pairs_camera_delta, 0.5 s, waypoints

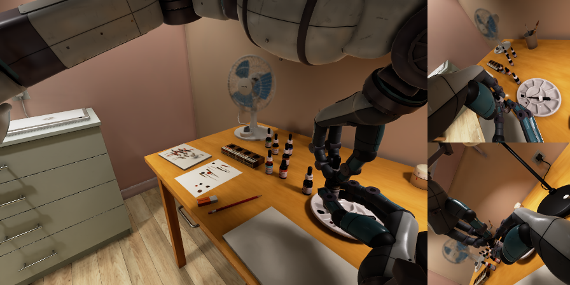R 242 101 391, -25 -37 89, 97 -16 20, 18, tips 23 38 153, 33 77 155, 10 75 154. L 235 54 380, 8 91 41, 26 38 -89, 2, tips 24 -46 152, 36 -75 156, 8 -63 151. Base. Camera 410, -7 -91 -40

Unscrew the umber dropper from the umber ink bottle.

R: position x=+0 y=+0 z=-2 rotation rx=+0.2 ry=+0.1 rz=-0.3 grip=-15 thumb thumb_x=-1 thumb_y=+40 thumb_z=-17 index index_x=-2 index_y=-21 index_z=-8 middle middle_x=-3 middle_y=-19 middle_z=-10 | L: position x=-1 y=-1 z=+1 rotation rx=+0.0 ry=-2.4 rz=-0.4 grip=-2 thumb thumb_x=-2 thumb_y=-13 thumb_z=-5 index index_x=-5 index_y=+15 index_z=-5 middle middle_x=+0 middle_y=+0 middle_z=+1 | base forward=+0 left=+0 turn_left=+0.0
